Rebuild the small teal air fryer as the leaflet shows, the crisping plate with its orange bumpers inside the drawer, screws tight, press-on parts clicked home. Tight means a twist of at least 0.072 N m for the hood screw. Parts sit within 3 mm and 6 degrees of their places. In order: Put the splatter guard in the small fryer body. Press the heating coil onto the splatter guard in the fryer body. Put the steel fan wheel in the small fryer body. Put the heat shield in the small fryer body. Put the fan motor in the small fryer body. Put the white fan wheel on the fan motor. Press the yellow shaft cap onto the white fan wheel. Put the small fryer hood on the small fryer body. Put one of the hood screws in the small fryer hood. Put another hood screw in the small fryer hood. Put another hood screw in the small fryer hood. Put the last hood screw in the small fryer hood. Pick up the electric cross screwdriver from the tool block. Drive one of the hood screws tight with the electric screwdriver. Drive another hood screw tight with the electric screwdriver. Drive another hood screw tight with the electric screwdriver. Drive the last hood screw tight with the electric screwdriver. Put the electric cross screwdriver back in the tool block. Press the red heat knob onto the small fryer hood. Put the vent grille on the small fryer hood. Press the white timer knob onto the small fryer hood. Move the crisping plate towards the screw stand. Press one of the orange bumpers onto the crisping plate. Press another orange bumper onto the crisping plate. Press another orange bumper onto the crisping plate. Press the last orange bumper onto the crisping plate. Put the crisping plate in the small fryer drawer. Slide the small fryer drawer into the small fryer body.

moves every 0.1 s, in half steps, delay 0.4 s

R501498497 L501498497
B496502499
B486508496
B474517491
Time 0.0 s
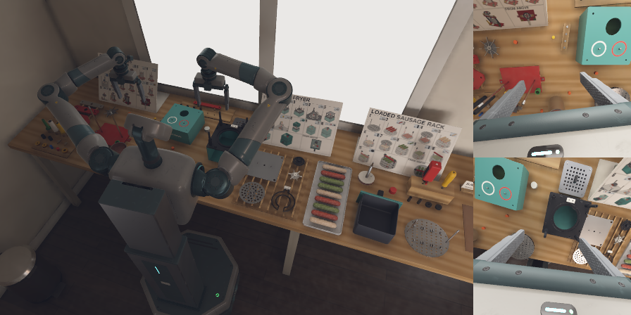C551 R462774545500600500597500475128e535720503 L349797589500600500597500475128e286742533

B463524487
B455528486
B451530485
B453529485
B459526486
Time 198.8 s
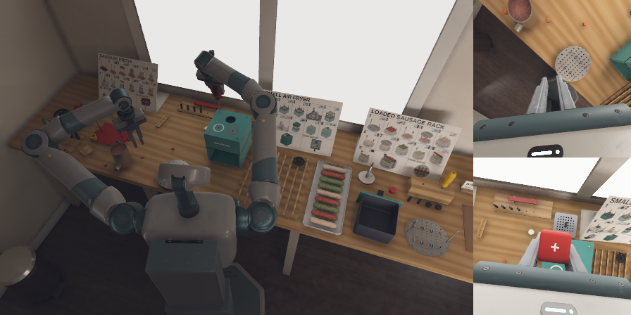C551 R467775573513592536594500467042e520727490 L379785498500600500585500553021e310729450

hold
hold
hold
hold
hold
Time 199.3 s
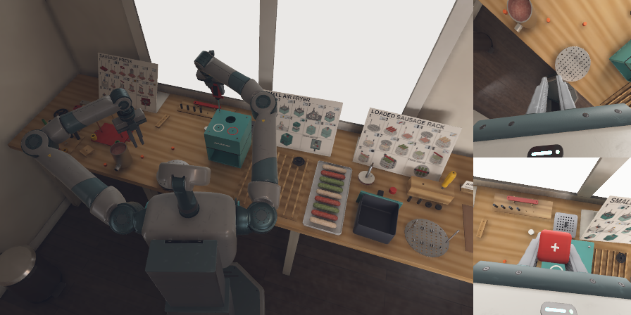C551 R467775573513592536594500467042e520727490 L379785498500600500585500553021e310729450

hold
hold
hold
hold
hold
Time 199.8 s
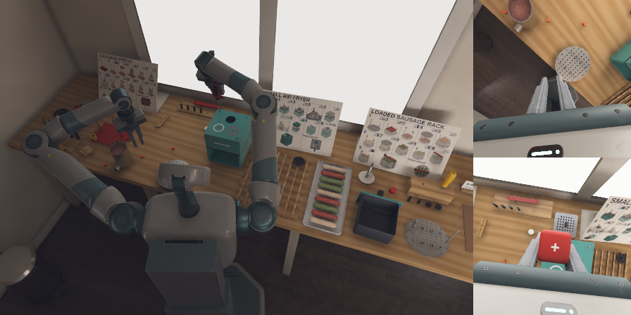C551 R467775573513592536595500467042e520727491 L379785498500600500585500553021e310729450

hold
hold
hold
hold
hold
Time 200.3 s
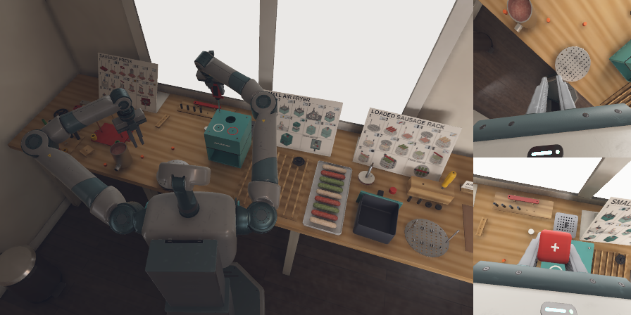C551 R467775573512592536595500469042e520727491 L379785498500600500585500553021e310729450

R504508497
R504502497
R502500498496496503500
R502498498498488502500
R501494496498488502500
R501490494
R501482494500496500500
R501474496
R501470496
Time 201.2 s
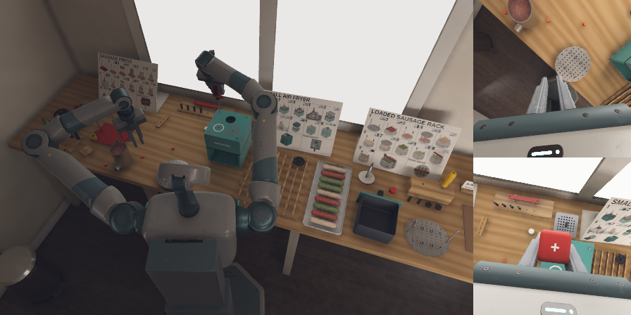C551 R467775573511593536595500470042e521727490 L379785498500600500585500553021e310729450

R501472496
R502478498500500500500
hold
hold
hold
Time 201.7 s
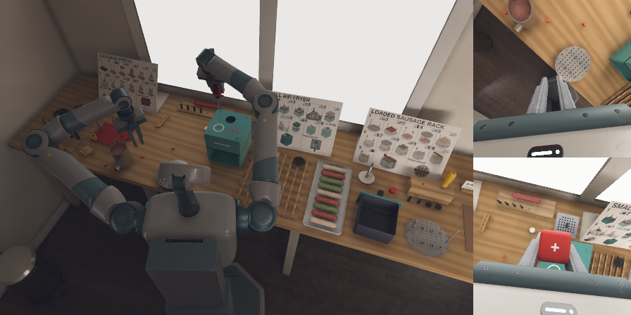C551 R467773573510593536597500474042e521726490 L379785498500600500585500553021e310729449

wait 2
R503496495
R503492495
R503484495
R501480496
R501484496
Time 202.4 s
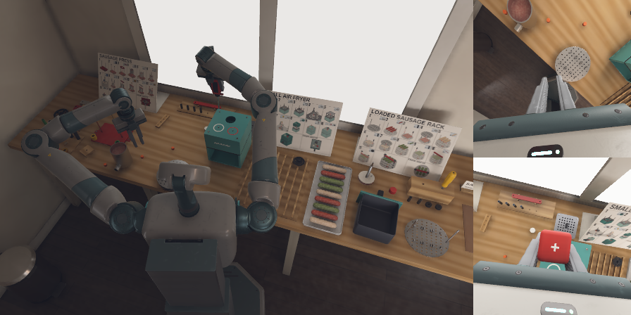C551 R467770573510593536597500474042e520725490 L379785498500600500585500553021e310729450

hold
hold
hold
hold
hold
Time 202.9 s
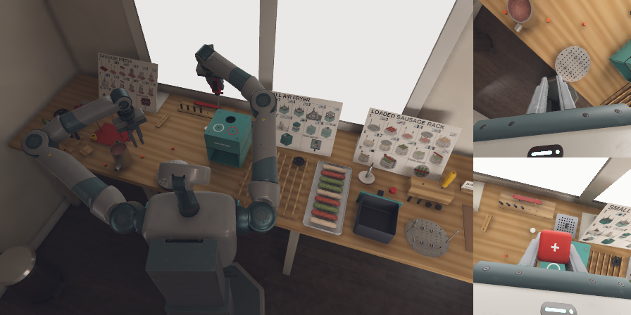C551 R467768573510593536597500474042e519724489 L379785498500600500585500553021e310729450

R505496495
hold
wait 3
B499497500
B496487500
B492472500
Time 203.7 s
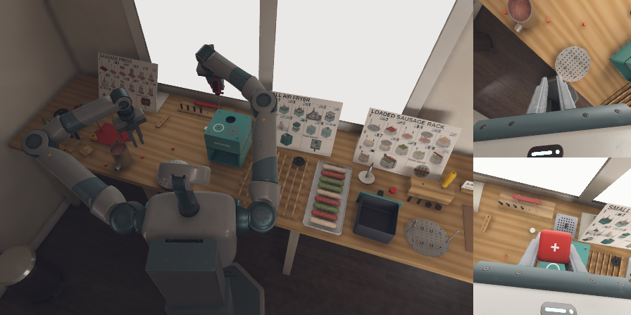C551 R468768573510593536597500474042e520724489 L379785498500600500585500553021e310729450

B488459500
R517494493 B484450499
B483445499
B483444499
B484448499
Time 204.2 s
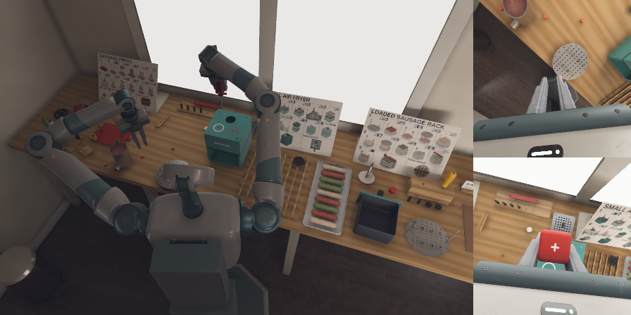C551 R471768572510593535597499474042e526724487 L383786496501600500584500554021e316729448

B487457499
B491468500
B494482500
hold
hold
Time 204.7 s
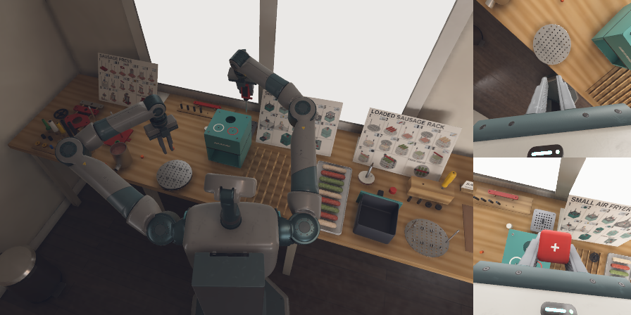C551 R505768561509593536596500474042e554724478 L416785486500600500585500553021e344729439

hold
hold
hold
hold
hold
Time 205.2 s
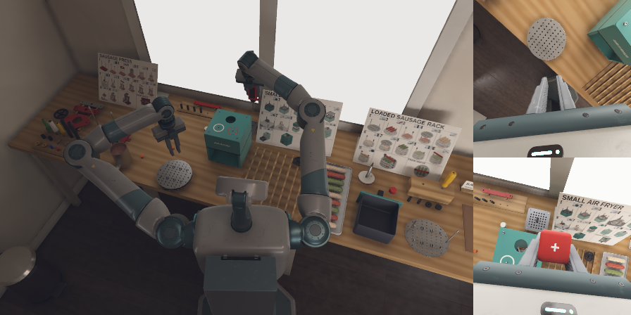C551 R510768559510593536596500474042e563724475 L422785484500600500585500553021e353729436

hold
hold
hold
hold
hold
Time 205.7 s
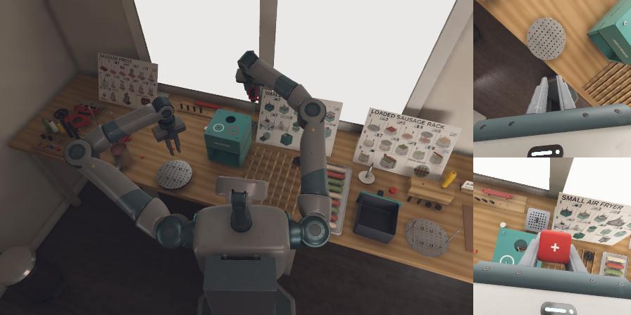C551 R511768559510593536596500474042e563724475 L422785484500600500585500553021e353729436

R528496485500506500500
R557498475500512500500
R598498458500522500500
R631500446500528502500
R652504437500534502500
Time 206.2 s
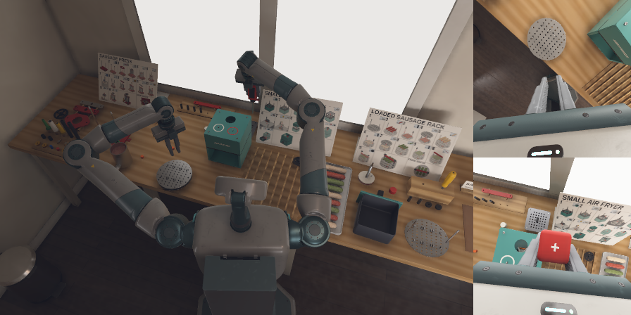C551 R511768559510593536596500474042e563724475 L422785484500600500585500553021e353729436

R661506433498536500500
R663508431498538500500
R661510431498538500500
R663514431498538500500
R663516431498538500500
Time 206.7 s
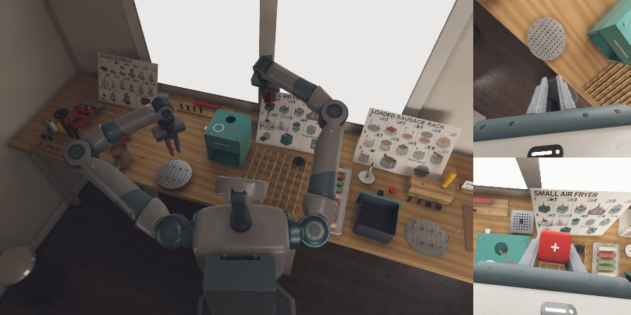C551 R534769550516593535590501457042e582723471 L422785484500600500585500553021e353729436

R663516431498538500500e605512436
R663516431498538498500
R663518431498538498500
R661520431500538500500
R659520432500538500500
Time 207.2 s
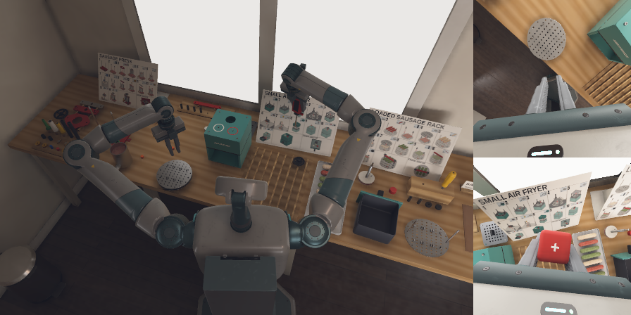C551 R564772538523593529577501437042e609725460 L422785484500600500585500553021e353729436

R659520432500536500500
R657522432498536498500
R659524430498538498500e569534424
R657526430500538500500e563534425
R657526432500538500500e559534424
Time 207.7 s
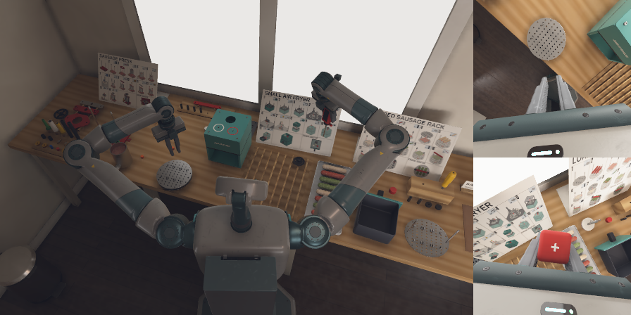C551 R601777523530593521555501417042e630729444 L422785484500600500585500553021e353729436

R655526432500536500500
R655526432500536498500
R653528433500536498500
R653530431500536498500
R653530431500536498500
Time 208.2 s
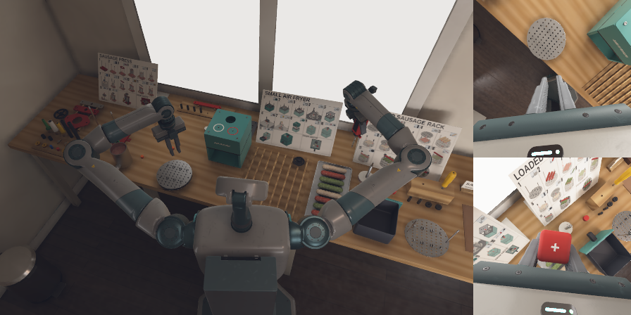C551 R634783509534593512531500405042e646737427 L422785484500600500585500553021e353729436

R653532431500536498500
R653534433500536498500e519526456
R651536433500536498500e515520465
R649538433500536498500
R648538435502536498500
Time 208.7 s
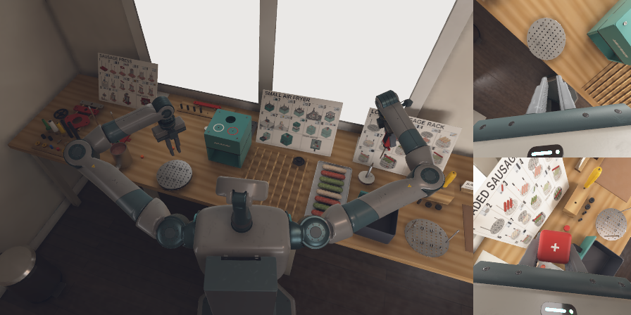C551 R663789497536593503508500400042e655746413 L422785484500600500585500553021e353729436

R642542436502534498500
R628544443501530496500
R598542456499524496500
R566534469499516496500
R534520484
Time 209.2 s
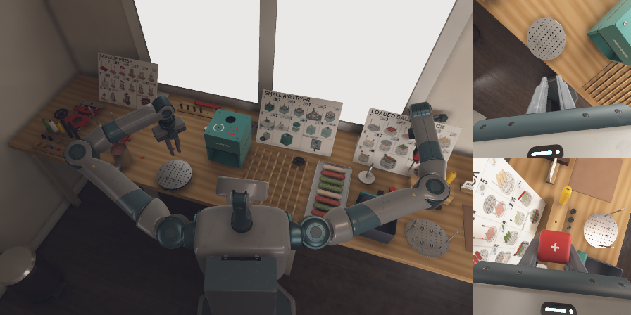C551 R698799482535593492479500402042e658751405 L423785484500600500585500553021e353729436

hold
hold
hold
hold
hold
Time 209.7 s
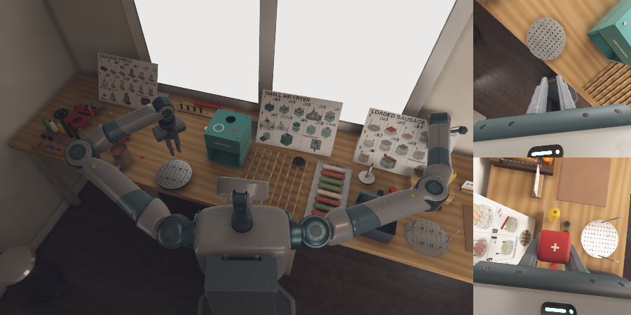C551 R716807474535593487466500406042e659754405 L423785484500600500585500553021e353729436

hold
R492494499
R490492502
hold
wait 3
R497510496
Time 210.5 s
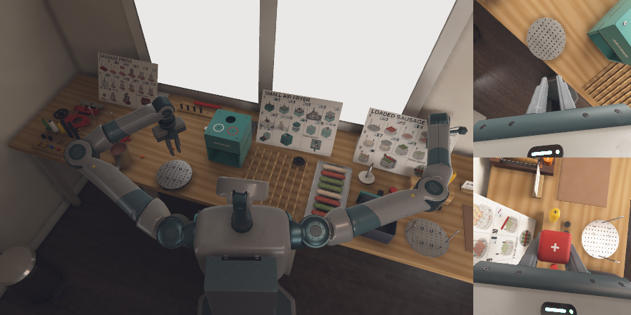C551 R716808474535593487466500406042e659754405 L423785484500600500585500553021e353729436

R497526496502500502500
R497536494
R497536496
R497542496
R498550498
R496562499500500500500
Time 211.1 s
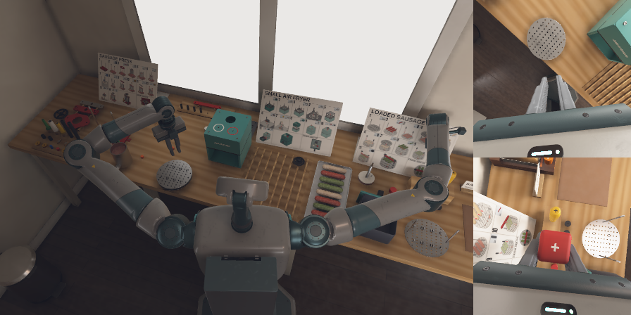C551 R715809475535593487466500406042e659755405 L422785484500600500585500553021e353729436

R496564499
R496554499
R496540499
R495520497
R495506497
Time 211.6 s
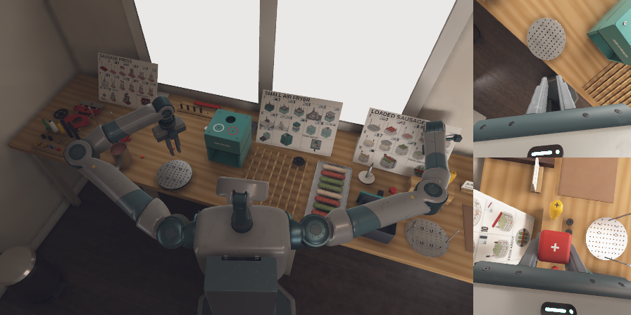C551 R715820474535593488466500406042e659758404 L423785484500600500585500553021e353729436

hold
hold
R498496498500500502522
hold
hold
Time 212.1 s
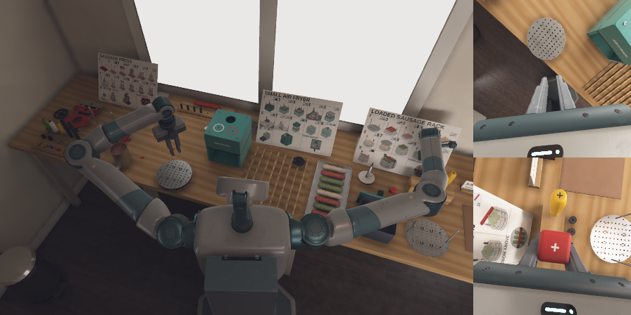C551 R715829474535593488466500406042e660761404 L423785484500600500585500553021e353729436

hold
R498494498
R498472498
R498440498e497478505
R497404496
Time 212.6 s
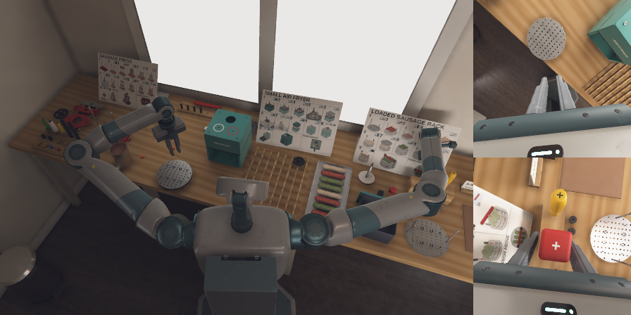C551 R715829475535593488466500406064e659761404 L422785484500600500585500553021e353729436

R498378498
R497366496
R493368497
R471396499501498508500
R445434499505496515492
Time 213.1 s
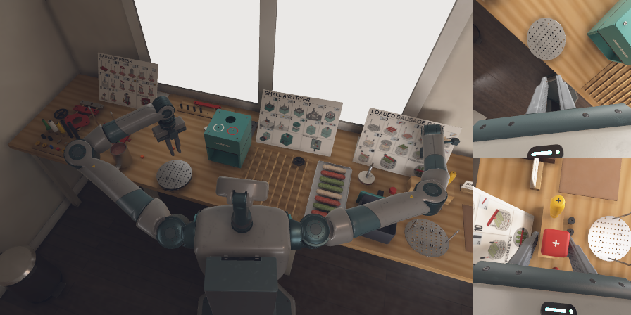C551 R715821475534593488466500406064e659758404 L423785484500600500585500553021e353729436

R413488502508494525500
R393534501509492533500
R389572502510492535500
R395596501509492533500
R411612500509494529500
